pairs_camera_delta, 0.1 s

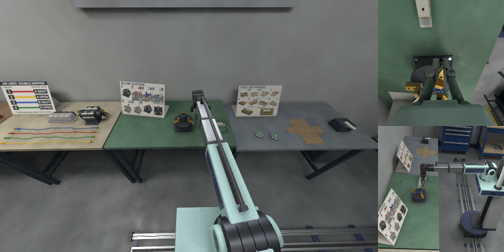R 59 -54 1028, 0 68 73, 3 73 -68, 8. Base. Head -1 47. Camera 821, 0 -68 -73

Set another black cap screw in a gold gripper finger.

position x=-21 y=-50 z=-21 rotation rx=+0.0 ry=-10.6 rz=-11.3 grip=-3 | base forward=+0 left=+0 turn_left=+0.0 | head pan=+0.1 tilt=-0.1
